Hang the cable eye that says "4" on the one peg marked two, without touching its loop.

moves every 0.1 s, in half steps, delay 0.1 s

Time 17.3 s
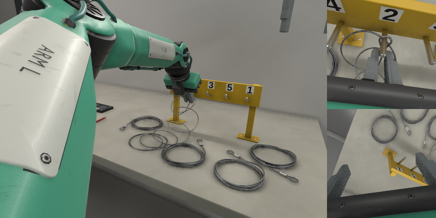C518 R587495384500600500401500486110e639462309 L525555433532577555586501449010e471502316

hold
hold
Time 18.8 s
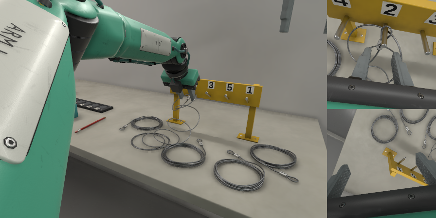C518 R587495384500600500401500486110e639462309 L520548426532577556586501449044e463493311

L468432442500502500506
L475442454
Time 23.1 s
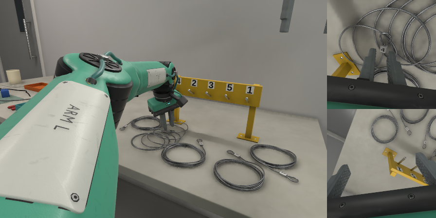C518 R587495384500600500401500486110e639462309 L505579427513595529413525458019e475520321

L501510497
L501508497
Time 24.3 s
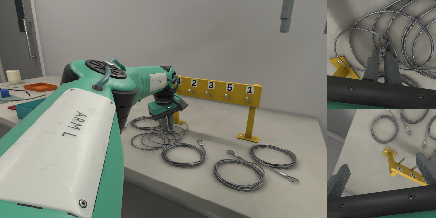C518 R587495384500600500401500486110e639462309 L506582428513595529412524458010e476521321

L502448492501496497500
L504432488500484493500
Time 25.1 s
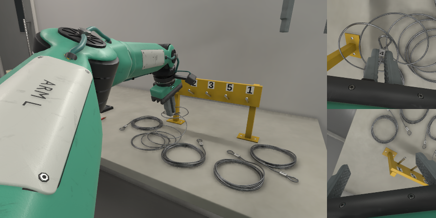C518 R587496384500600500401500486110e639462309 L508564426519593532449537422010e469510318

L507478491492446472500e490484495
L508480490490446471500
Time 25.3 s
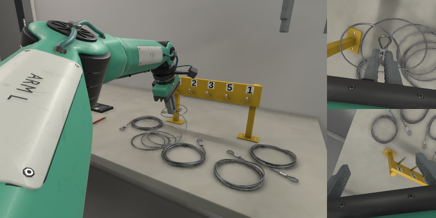C518 R586496384500600500401500486110e639462309 L509562425521592534465539415010e468508317

L508482490489446469500
L509484492489448469500
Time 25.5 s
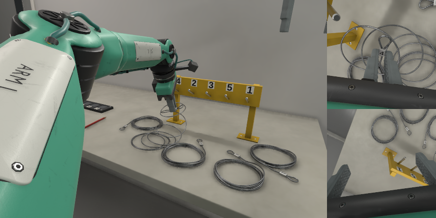C518 R587495384500600500401500486110e639462309 L510560424524590535494538408010e465506316

L509482492489448469500
L509482492487448471500
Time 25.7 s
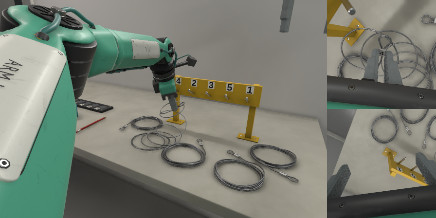C518 R587495384500600500401500486110e639462309 L511558424528589537516533407010e463505315

L512482493487448471500
L512484493484448470500
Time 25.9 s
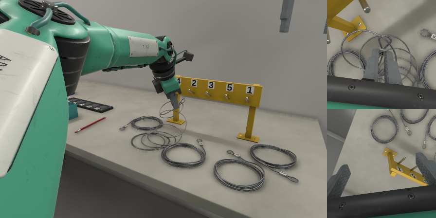C518 R586495384500600500401500486110e639462309 L512557423530587538538526411010e462503314

L512484493483448468500
L515482493483450468500
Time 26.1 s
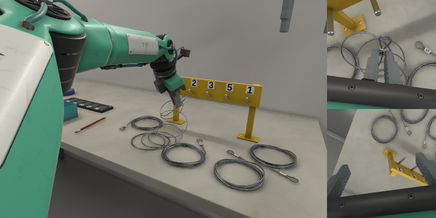C518 R587495384500600500401500486110e639462309 L513555423532586539553518417010e462503314

L516480495484452470500
L516482495485458472500e506490499
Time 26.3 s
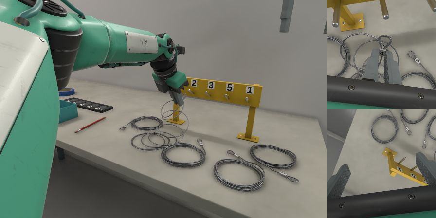C518 R586495384500600500401500486110e639462309 L515553422535584540573502432010e461501313

L514486496488468477500
L514484496492478486500
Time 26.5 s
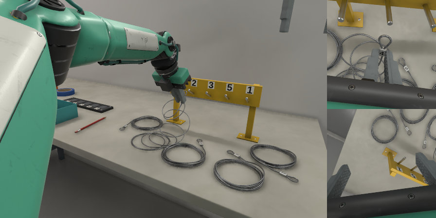C518 R587495384500600500401500486110e639462309 L517552422538583541582491443010e461499313

L512484497495488491500
L508488498498494497500
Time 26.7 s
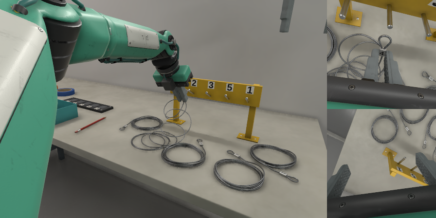C518 R586495384500600500401500486110e639462309 L519550422538582542585486449010e462498313

hold
L501498497
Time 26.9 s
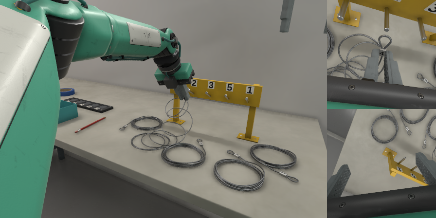C518 R587495384500600500401500486110e639462309 L519549422539582542586485451010e462498313

hold
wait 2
L500498500
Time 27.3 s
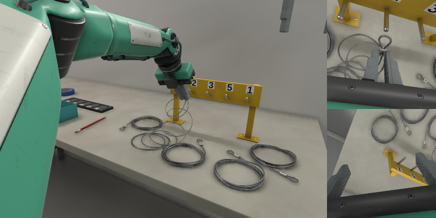C518 R587495384500600500401500486110e639462309 L519550422538582542586485451010e462498313

L502498503
L506498506
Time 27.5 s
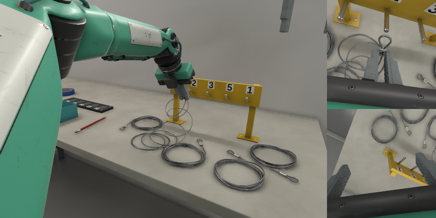C518 R586495384500600500401500486110e639462309 L519550423538582542586485451010e463498313

L508500505
L506500506
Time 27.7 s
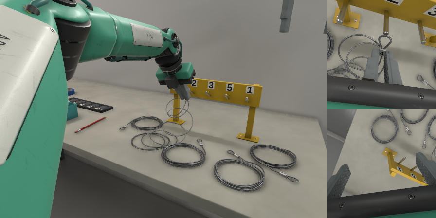C518 R587495384500600500401500486110e639462309 L520550424538582542586485451010e464499314

L504500507
L504500507
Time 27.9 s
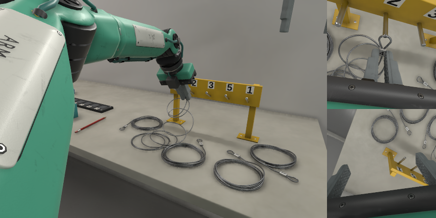C518 R587495384500600500401500486110e639462309 L521550425538582542586485451010e466500315

L506502506
L506502506
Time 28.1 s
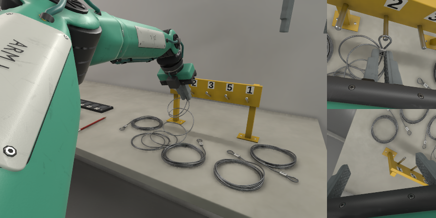C518 R587495384500600500401500486110e639462309 L521551426538582542586485451010e467501315

L506502506
L506502506
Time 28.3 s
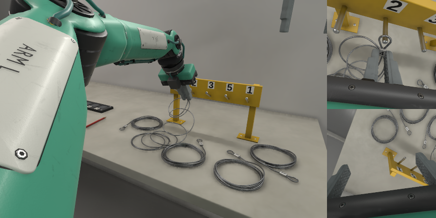C518 R587495384500600500401500486110e639462309 L522551427538582542586485451010e469502316

L504502507
L506502506
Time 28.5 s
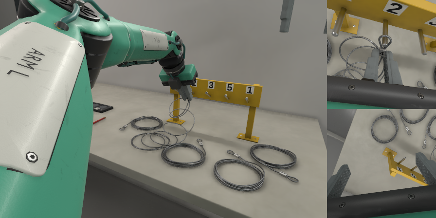C518 R587495384500600500401500486110e639462309 L523552428538582542586485451010e470503317

L504504507
L503504505
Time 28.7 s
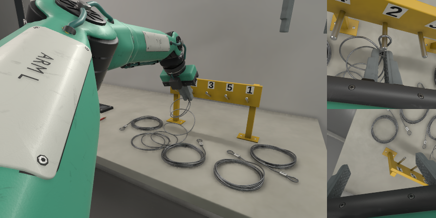C518 R587495384500600500401500486110e639462309 L523552429538582542586485451010e471503317

L505504504
L505502504
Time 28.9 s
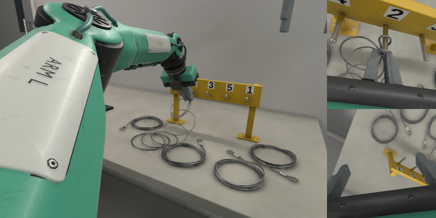C518 R587495384500600500401500486110e639462309 L524553430538582542586485451010e473505318

L505502504
L505504504
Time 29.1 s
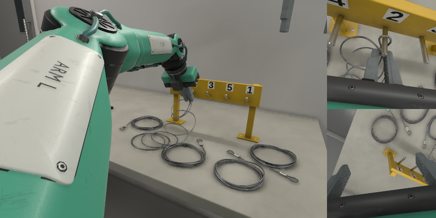C518 R587495384500600500401500486110e639462309 L524553431538582542586485451010e475506318

L504504502
L502502499
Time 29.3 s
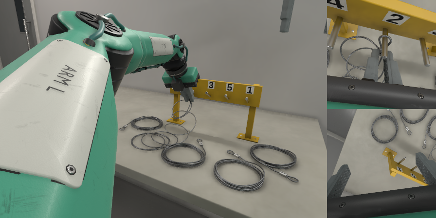C518 R587495384500600500401500486110e639462309 L525554431538582542586485451010e476507319

hold
L498498497
hold
L498498497500500500522
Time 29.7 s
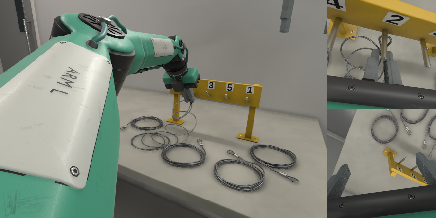C518 R587495384500600500401500486110e639462309 L525554432538582542586485451010e476507319

hold
hold
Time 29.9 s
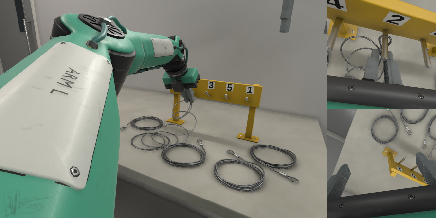C518 R587495384500600500401500486110e639462309 L525554432538582542586485451022e476507319

hold
L498498497502500499520
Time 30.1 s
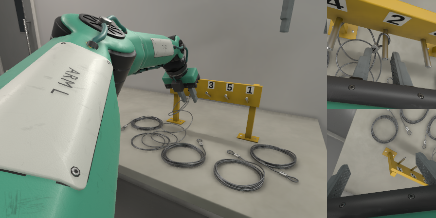C518 R587495384500600500401500486110e639462309 L525554432538582542586485451032e476507319

L486496497
L476492498500500500514
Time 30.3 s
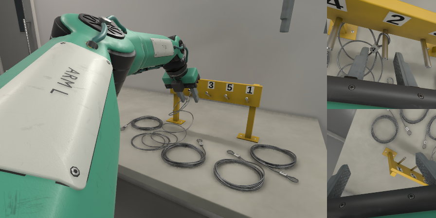C518 R587495384500600500401500486110e639462309 L525555432539582542586485451052e475507319

L472492500
L477494500
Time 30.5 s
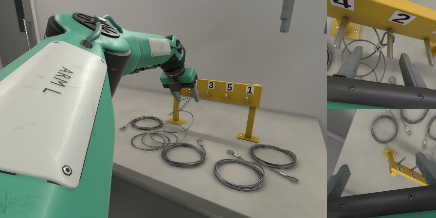C518 R587495384500600500401500486110e639462309 L522554432538582542586485451066e475507319

L487496498
hold
